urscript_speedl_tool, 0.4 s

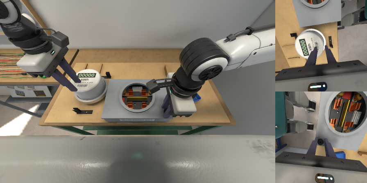R 119 373 141, 0 100 0, -1 0 100, 30. L -264 310 234, 0 100 1, -1 1 -100, 34. Base. Head 0 57. Camera 474, 0 84 54, 100 0 0

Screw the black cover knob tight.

speedl(in_tool([-0.063, -0.024, 0.001, 0.00, 0.00, 0.00]), a=5) # right
rq_move(196) # right
speedl(in_tool([0.000, 0.000, 0.000, 0.00, 0.00, 0.00]), a=5) # left
rq_move(188) # left
set_base([0.000, 0.000, 0.000])
set_head([0.00, 0.00])
